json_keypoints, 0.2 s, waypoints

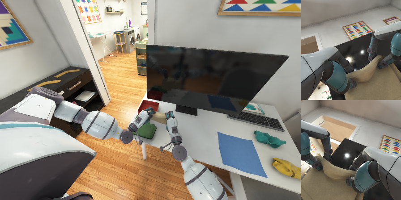R 572 118 484, 80 45 -40, 35 20 91, 3, tips 24 51 151, 30 75 155, 6 73 154. L 556 231 485, 88 -22 -41, -40 11 -91, 3, tips 23 -43 153, 32 -67 155, 7 -67 156. Base. Head 25 43. Camera 101 35 1080, 66 31 -68, 43 -90 0
{"right": {"points": [476.3, 63.4, 532.6, 567.8, 115.4, 473.8, 575.7, 119.8, 494.4], "thumb": [24.1, 50.8, 150.7], "index": [29.8, 74.6, 154.9], "middle": [5.7, 72.8, 153.8]}, "left": {"points": [449.8, 257.5, 534.5, 551.3, 232.2, 474.4, 560.6, 229.7, 495.8], "thumb": [22.6, -43.0, 153.5], "index": [31.8, -66.7, 155.3], "middle": [7.2, -67.0, 155.8]}, "base": [0.0, 0.0, 0.000], "head": [0.442, 0.747]}

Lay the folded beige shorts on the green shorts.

{"right": {"points": [476.9, 106.7, 531.7, 568.7, 159.0, 474.0, 575.8, 163.0, 492.2], "thumb": [25.6, 77.4, 138.7], "index": [29.1, 50.4, 144.9], "middle": [6.7, 63.6, 149.8]}, "left": {"points": [449.9, 301.7, 532.6, 552.0, 276.3, 474.0, 560.0, 274.2, 492.2], "thumb": [25.8, -79.7, 137.6], "index": [28.9, -42.4, 144.1], "middle": [7.1, -52.5, 148.3]}, "base": [0.0, 0.1, 0.000]}
